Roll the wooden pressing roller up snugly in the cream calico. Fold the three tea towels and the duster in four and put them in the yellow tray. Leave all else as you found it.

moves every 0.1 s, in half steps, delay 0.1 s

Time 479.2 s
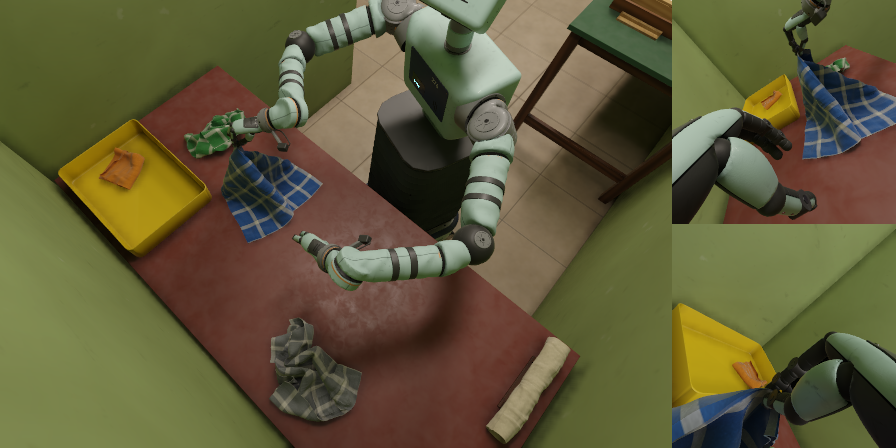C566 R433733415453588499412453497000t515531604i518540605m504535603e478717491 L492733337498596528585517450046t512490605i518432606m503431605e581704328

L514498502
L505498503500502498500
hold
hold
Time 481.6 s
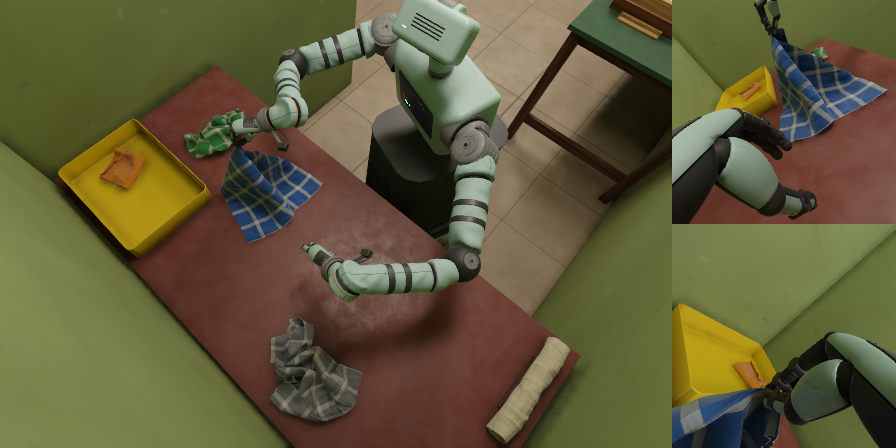C566 R433733415453588499412453497000t515531604i518540605m504535603e472732487 L495751337504596529583513446046t512490605i518432606m503431605e581728324

Re484538478 L503532504e494550491
Re486534478 L502528502e494544491
R503498504e488530480 L503522504e495538493
R503498504e491524483 L503518504e493534495
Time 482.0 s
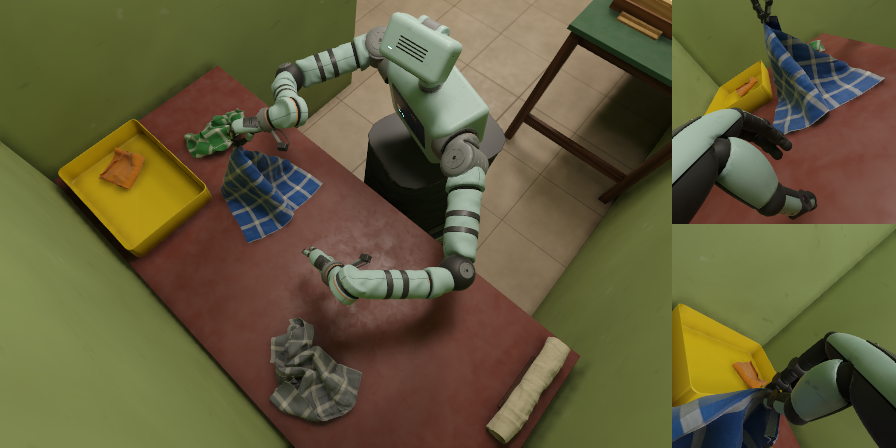C566 R433733415453588499412453497000t515531604i518540605m504535603e468741482 L495760337504596529583513446046t512490605i518432606m503431605e581738322

Re494520487 L503514504e493528497
R503498504 L503506504500500502500e493520497
R503500504 Le494514499
L503498504
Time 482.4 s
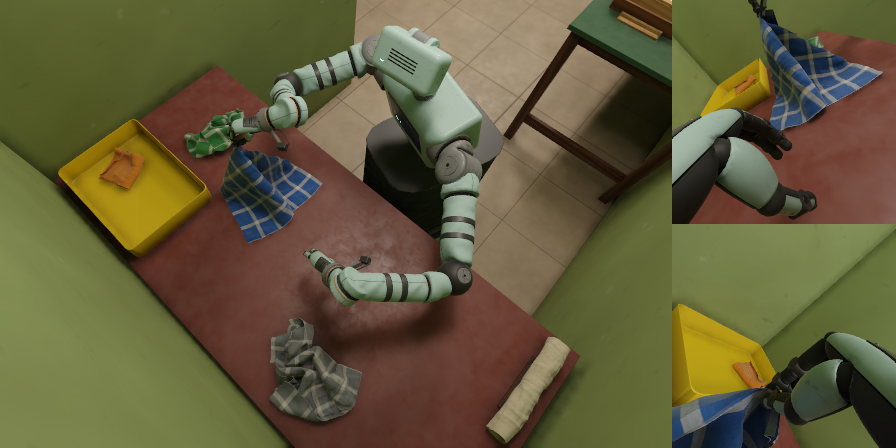C566 R433733415453588499412453497000t515531604i518540605m504535603e467746478 L495763337503596529583514446046t512490605i518432606m503431605e581744321

hold
hold
hold
hold
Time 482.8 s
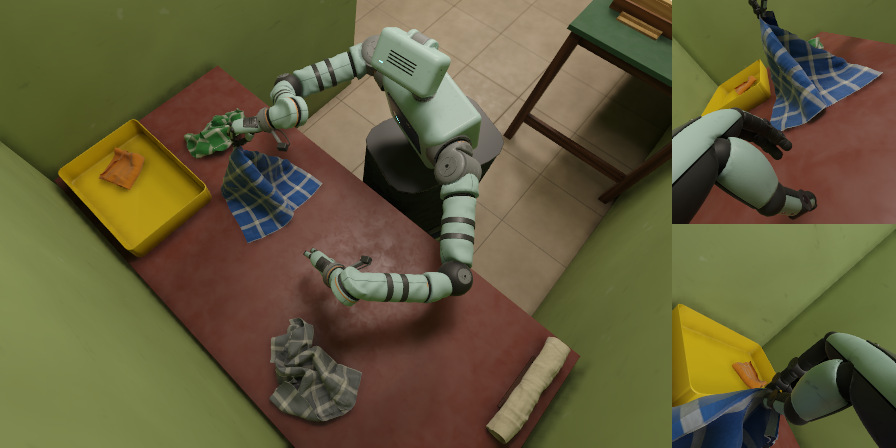C566 R433733415453588499412453497000t515531604i518540605m504535603e467746478 L495763338503596529583514446046t512490605i518432606m503431605e582744321

L500498502
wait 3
L499498504m500501500
L490498510498496500500t501494500i500506500m500506500
L479498518496492501500t501489500i500512500m500512500
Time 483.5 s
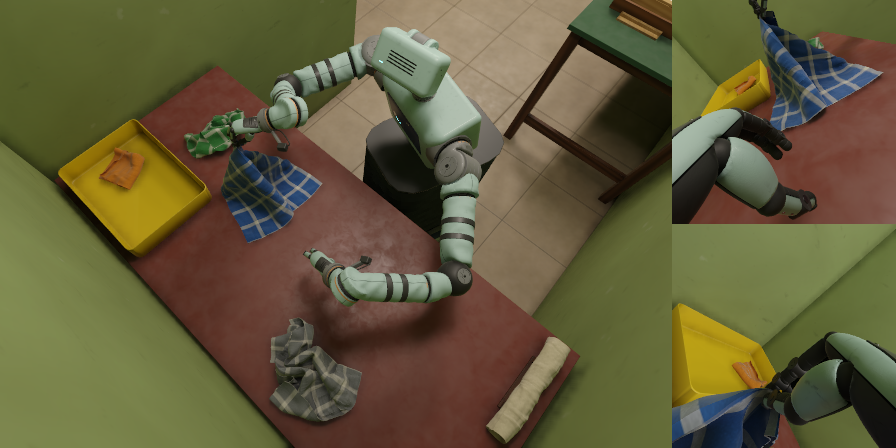C566 R433733415453588499412453497000t515531604i518540605m504535603e467746478 L495763338503596529583514446046t512490605i518432606m503432605e581744321

R501498504500498498500 L464502529492488499500t500489500i500512500m500512500
R501500504499494496500 L452504537490482500500t500489500i500506500
R499502504499492494500 L441506543488478500500t500496500i500505500m500505500
R499502506499490492500 L435510548488476500500t500496500m500503500
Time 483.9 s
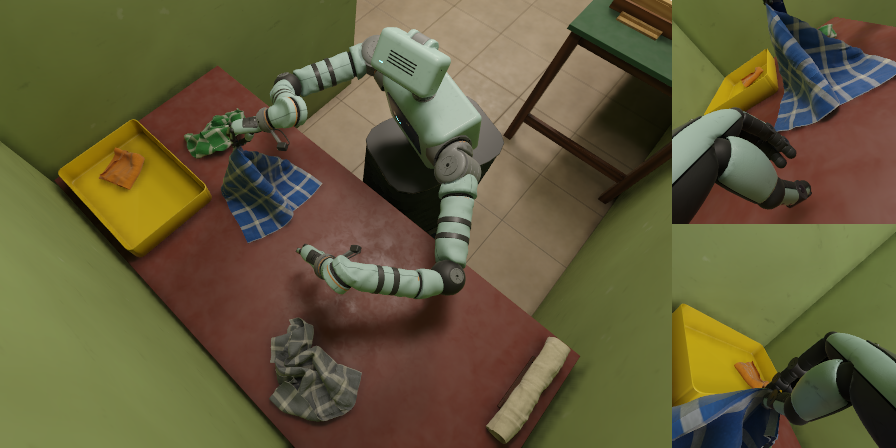C566 R433733415454589498411454495000t515531604i518540605m504535603e466746479 L487764343501597524588511453023t513479605i518443606m503444605e576745321

R497504505499488492500 L431512549488476500500t501493498i499508498m500503499
R495504505501486492500 L432514551487476498500t500498500i500502500m500501500
R495504505500484490500 L434518550487474496500
R495504505502482489500 L434518550487474496500
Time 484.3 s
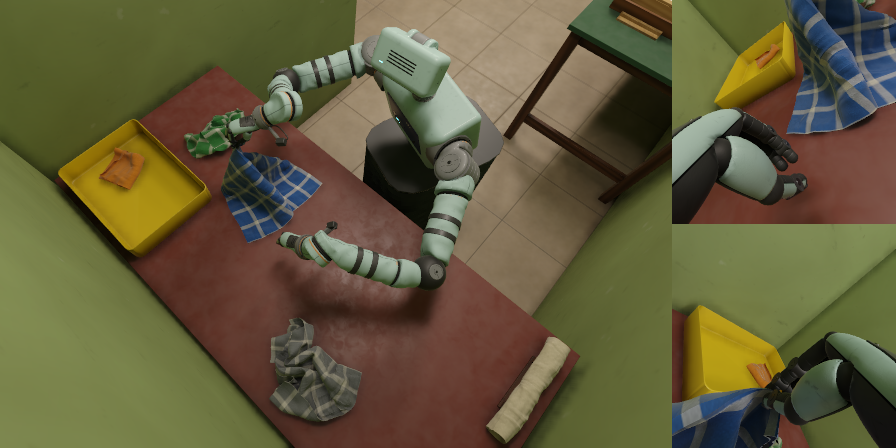C566 R431735415461592494409460485000t515531604i518540605m504535603e465745484 L470768354500599514596505471013t513473604i518449605m503447605e560745327

R494506503502480489500 L433520548487474496500i500499500
R492506503502480487500 L437524546487474494500
R490506504503478485500 L439526545489474494500
R490508502505474485500 L442528543489476494500
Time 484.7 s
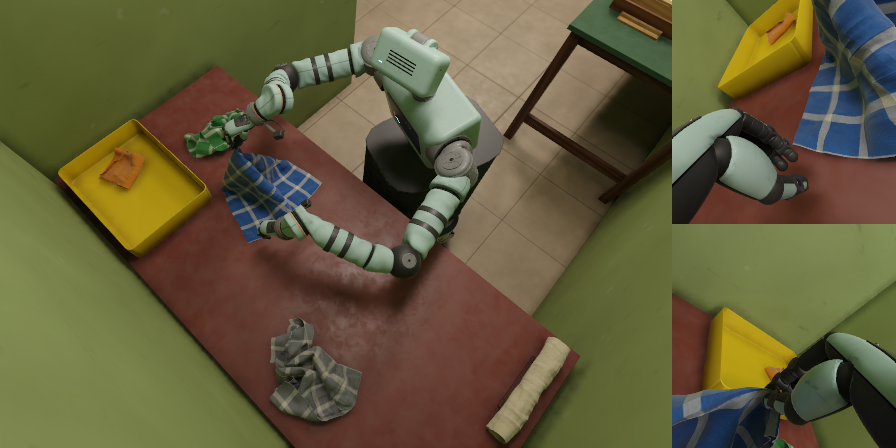C566 R430737415469595491409468473000t514531604i518540605m504536603e464744488 L457773362502600506599499488015t513475605i518447606m503447605e548744333

R490510502506474487500 L454534539491482495500
R490510502504474489500 L465536533494488499500
R492510501503474491500 L476538523496494501500
R492510501503476493500 L484538515
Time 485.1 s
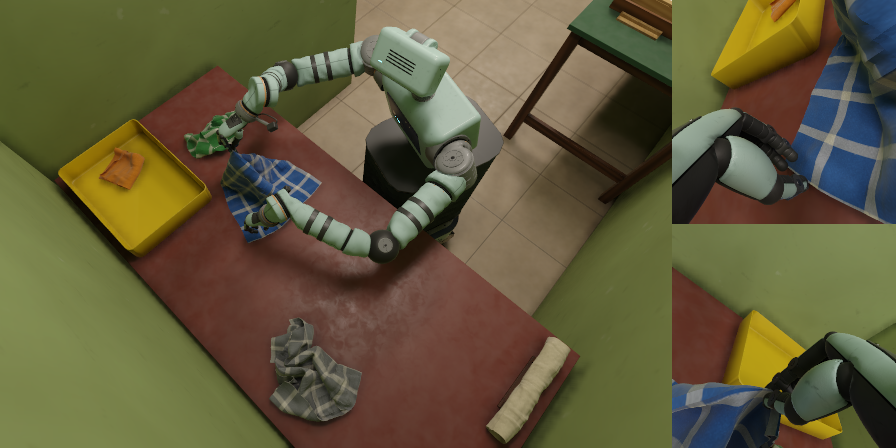C566 R427740415482598490415480452000t514531604i518540605m504536603e464745491 L445782371505600500600495502015t513475605i518447606m503447605e535746345

R494508501503482495500 L493530509
R496504501502490498500 L499520504
R500500500500494500500 L502510502
hold
